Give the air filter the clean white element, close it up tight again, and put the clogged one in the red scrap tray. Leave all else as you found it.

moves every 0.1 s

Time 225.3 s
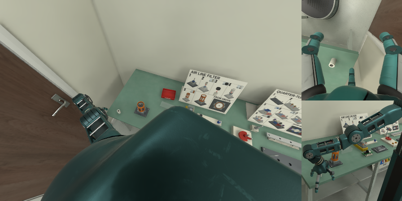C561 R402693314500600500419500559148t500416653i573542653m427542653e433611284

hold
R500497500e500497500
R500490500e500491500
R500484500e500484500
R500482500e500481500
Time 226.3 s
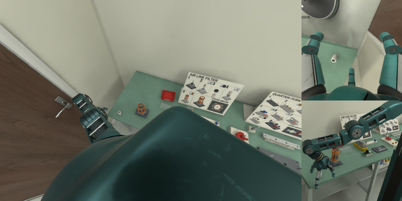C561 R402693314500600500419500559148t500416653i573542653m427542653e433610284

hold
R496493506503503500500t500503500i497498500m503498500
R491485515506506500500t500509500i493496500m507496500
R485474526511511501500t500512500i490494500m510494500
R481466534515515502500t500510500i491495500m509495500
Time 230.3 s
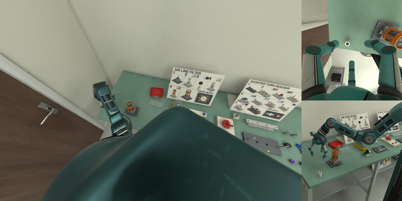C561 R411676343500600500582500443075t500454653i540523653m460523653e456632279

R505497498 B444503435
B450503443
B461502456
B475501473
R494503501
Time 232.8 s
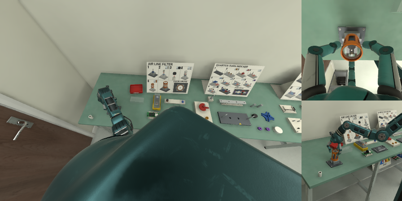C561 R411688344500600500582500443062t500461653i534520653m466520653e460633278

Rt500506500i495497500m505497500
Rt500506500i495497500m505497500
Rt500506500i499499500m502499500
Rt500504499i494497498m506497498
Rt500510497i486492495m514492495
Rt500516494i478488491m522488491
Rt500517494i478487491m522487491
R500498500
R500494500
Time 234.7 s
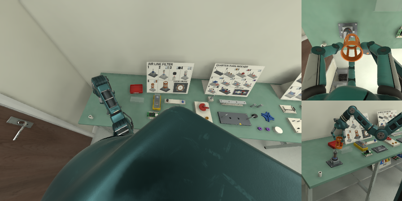C561 R419660341500600501579500439052t500466653i530517652m470517652e462633279

R552503482499508500500
R553505482499508500500
R553505482499508499500
R553506482500508499500
R552506482500508499500
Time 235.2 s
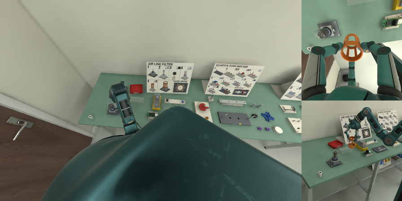C561 R447662331499600501570501428052t500466653i530517652m470517652e476642267

R549511483499508499500
R543519486499507499500
R528533491
R513545496
R504553499500501499500
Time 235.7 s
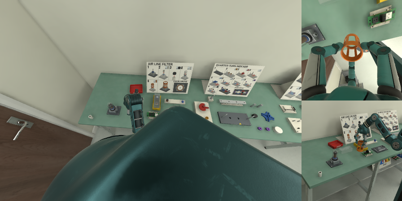C561 R465676325500600500563500422052t500466653i530517652m470517652e484647253

R500553500
R500546500
R500535500
R500524500
R500515500
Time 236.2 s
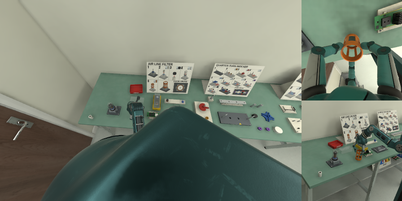C561 R465696325500600500562499421052t500466653i530517652m470517652e485648247

R499508500
hold
hold
hold
R500500500500499500500t500508497i489494496m511494496
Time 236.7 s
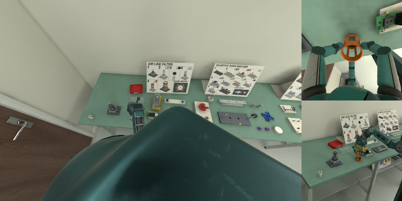C561 R465699325500600500562500422052t500466652i530517652m470517652e485648246

Rt500499500i499500500m501500500
R500500500500499500500i501500500m499500500
Rt500499500i501501500m499501500
R500500500500499500500t500499500i501501500m498501500
R500497500t500498500i502501500m498501500
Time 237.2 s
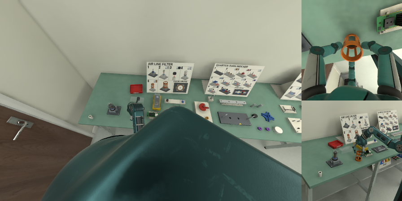C561 R465699325500600500564500423058t500463653i532519653m468519653e485648246

R500482500t500493500i505503500m495503500
R500466500t500495500
R500456500
R499455501
R491462504498499499500
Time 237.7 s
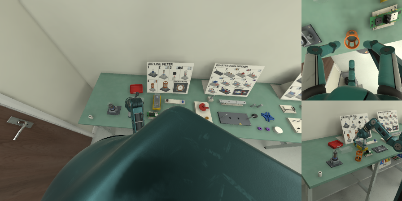C561 R465680326500600501564500423068t500458653i537521653m463521653e484647250

R480471507497498498500
R465484512496496497500
R453495517495495496500
R446500519494495495500
R444500519495495495500
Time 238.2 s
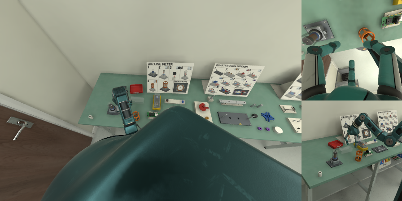C561 R443674333508599492569489428068t500458653i537521653m463521653e475642267

R444500519495495495500
R445500519495495495500
R447499518496495496500
R450501517496495496500
R460508514497497497500
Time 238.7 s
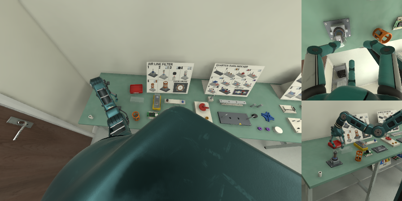C561 R416675342519597484573475437068t500458653i537521653m463521653e456626284

R473515510499500498500
R487524505500503500500
R497530502501505501500
R501534501501506501500
R501532500501505501500
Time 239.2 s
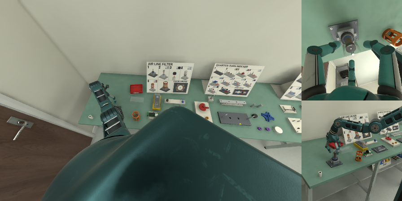C561 R410687344519596482569473433068t500458653i537521653m463521653e449619289

R501519501
R500507500500501500500
R500501500
hold
Rt500503500i497498500m503498500
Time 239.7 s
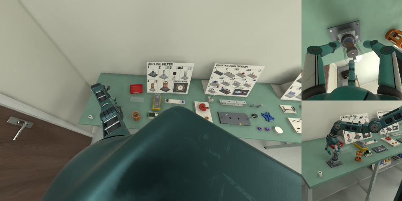C561 R411692344518596481567474431068t500458653i537521653m463521653e449618290

Rt500505500i495497500m505497500
Rt500505500
Rt500505500i495497500m505497500
Rt500505500i495497500m505497500
Rt500505500i495497500m505497500
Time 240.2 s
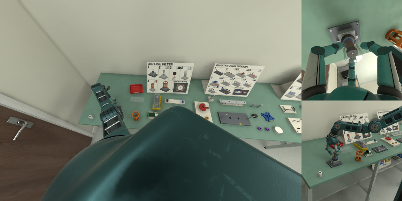C561 R411692344518597481567474431051t500466653i529517653m471517653e449618289

Rt500505500i495497500m505497500
Rt500505500i495497500m505497500
Rt500501500i495497500m505497500
Rt500502499i498499499m502499499
Rt500510496i488493495m511493495
Rt500519493i478487489m521488489
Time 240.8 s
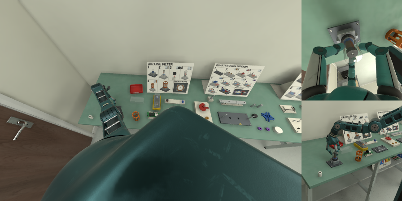C561 R411692344518597481567474431043t500469652i526515653m475514653e449618290

R500500500500496500500t500524490i472484485m527484485
R500500500500477500500
R500499499500455500500t500522491
R499499498500444500500
R500500498500441500500
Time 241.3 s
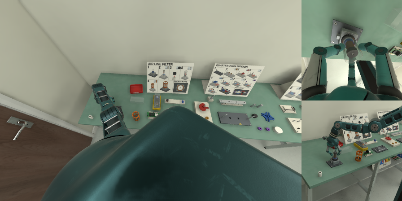C561 R411692344525597494593474474040t500471652i525514652m476514652e449618290

R500499498499441500500
R501499498499441500500
R501499499499441500500
R501499499500442499500
R501499499500442499500
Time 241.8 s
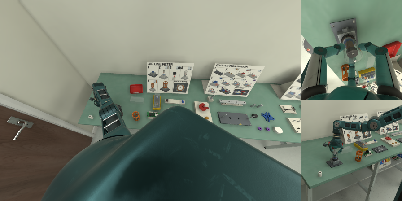C561 R411692344516597521559474576040t500471652i525514652m476514652e449616292

R501499500500441499500
R502499500500441499500
R502499500500442499500
R501499501500442499500
R501499501500442499500
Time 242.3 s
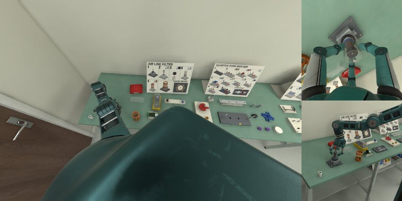C561 R411692344489597523462474589040t500471652i525514652m476514652e447612294

R501499501501442500500
R501499502501442500500
R500499502501441500500
R500499502501441500500
R499499502501442500500
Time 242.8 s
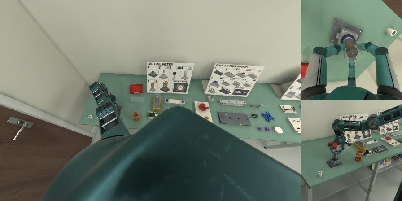C561 R411692344474597502404474509040t500471652i525514652m476514652e446613293

R499500502501442500500
R499500501501442500500
R499499501501442500500
R498500501500441500500
R498500501500442501500
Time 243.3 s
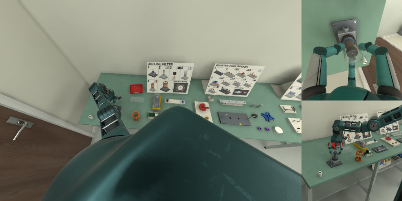C561 R411692344487597478445474420040t500471652i525514652m476514652e447616291

R498499500500442501500
R498499500500442501500
R498500500500442501500
R498500500500446501500
R499499500500465501500
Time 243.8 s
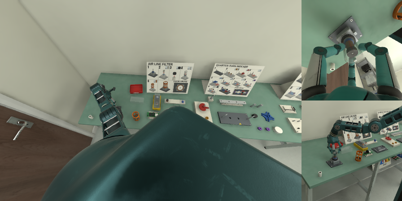C561 R411692344511597477538474411040t500471652i525514652m476514652e449619289

hold
R500500501500498500500
hold
hold
Rt500516494i479487490m520488491
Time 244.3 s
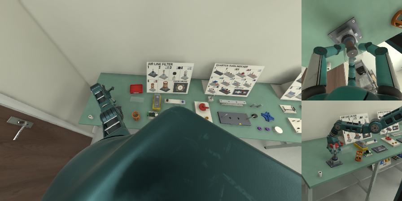C561 R411692344511597478543475413040t500471652i525514652m476514652e449619289

R501500500499501500500t500506498i492496497m507496497
R501500500499503500500t500499500i501500500m499500500
R501500500500507500500t500499500
R501500500500525500500t500499500i501501500m499501500
R502500500499545500500t500498500i502501500m499501500
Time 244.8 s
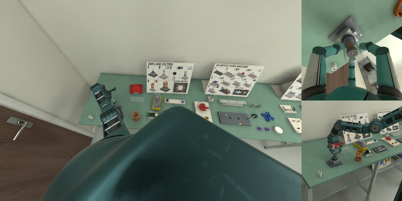C561 R411692344505597475519474405046t500469652i527516653m473515653e449619289

R502500500499556500500t500496500i504502500m496502500
R502500499500558499500t500495500
R501500499500558499500t500498500
R501499499500558500500
R501500499500558500500
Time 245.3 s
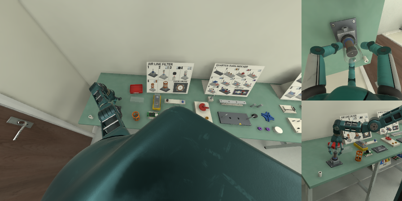C561 R411692344482596481434474430054t500465652i531518653m470517653e448617290

R501500498500558499500
R500500498500558499500
R500499498500558500500
R500500498500557500500
R500500498499557500500
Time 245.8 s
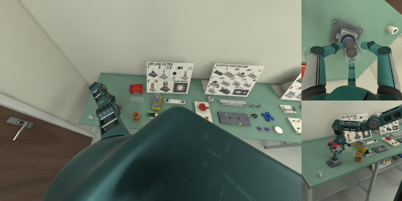C561 R411692344475597507406474523054t500465652i531518653m470517653e446614292

R499499499499558500500
R499499499500558500500
R499500499500558500500
R499500499500558500500
R499500500500558501500
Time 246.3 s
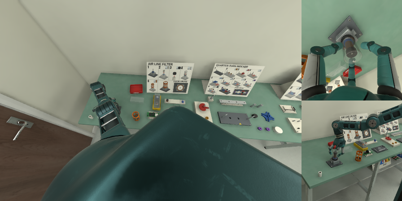C561 R411692343494597525475474593054t500465652i531518653m470517653e446612294

R499500500500558501500
R499500501500557500500
R499500502499557500500
R499500502500558501500
R499500502500558501500
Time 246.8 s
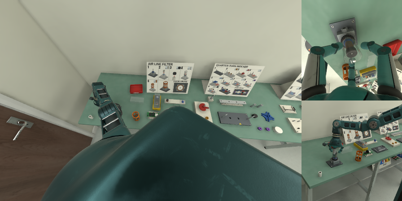C561 R411692344521597516576474560054t500465652i531518653m470517653e448614293

R500500501500557500500
R500500501500558500500
R500500501501558500500
R500500501501557500500
R500500501501557500500
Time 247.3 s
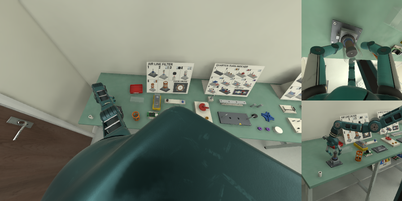C561 R411692344524596490589474464054t500465652i531518653m470517653e449618290

R500500502501554501500
R500500501500534501500
R500500500500513500500
hold
hold
